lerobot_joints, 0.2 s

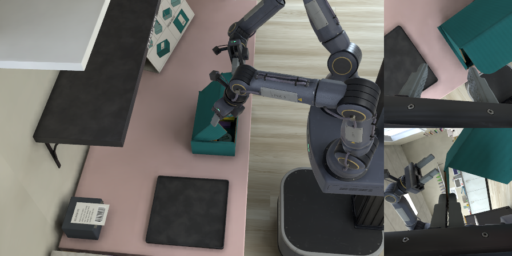R joints 18 35 3 100 65 85 -35, 464 -102 212, 1 100 0, -20 1 -98, 2. L joints -26 13 -10 91 -15 62 -23, 492 152 262, 31 -15 -94, -64 -76 -9, 60. Torso joints 485. Base. Camera 396 1090 1412, 13 -61 -78, -99 -11 -7
{"right_j1.pos": 17.7, "right_j2.pos": 34.9, "right_j3.pos": 2.9, "right_j4.pos": 100.0, "right_j5.pos": 64.8, "right_j6.pos": 84.7, "right_j7.pos": -34.9, "right_grip.pos": 2, "left_j1.pos": -25.6, "left_j2.pos": 12.8, "left_j3.pos": -10.3, "left_j4.pos": 91.4, "left_j5.pos": -14.8, "left_j6.pos": 61.7, "left_j7.pos": -22.8, "left_grip.pos": 55, "t1.pos": 485.0, "forward.pos": 0.0, "left.pos": 0.0, "turn_left.pos": 0.0}

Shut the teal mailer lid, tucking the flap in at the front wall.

{"right_j1.pos": 18.8, "right_j2.pos": 35.4, "right_j3.pos": 3.8, "right_j4.pos": 100.8, "right_j5.pos": 64.4, "right_j6.pos": 83.6, "right_j7.pos": -45.0, "right_grip.pos": 0, "left_j1.pos": -26.7, "left_j2.pos": 15.6, "left_j3.pos": -8.3, "left_j4.pos": 87.4, "left_j5.pos": -14.3, "left_j6.pos": 66.4, "left_j7.pos": -26.8, "left_grip.pos": 55, "t1.pos": 485.0, "forward.pos": 0.0, "left.pos": 0.0, "turn_left.pos": 0.0}
